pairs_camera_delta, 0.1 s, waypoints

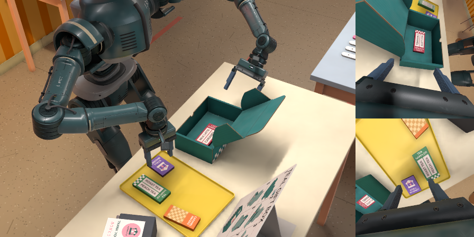R -59 127 1436, 4 74 68, -84 39 -37, 68. L 232 -95 1661, -46 88 15, -79 -48 39, 104. Base. Camera 1179, -3 -74 -68

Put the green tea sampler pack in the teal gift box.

R: position x=-25 y=+42 z=-4 rotation rx=-0.3 ry=-9.9 rz=-8.7 | L: position x=+0 y=+0 z=+0 rotation rx=+0.2 ry=-0.7 rz=-0.3 | base forward=+0 left=+0 turn_left=+0.0
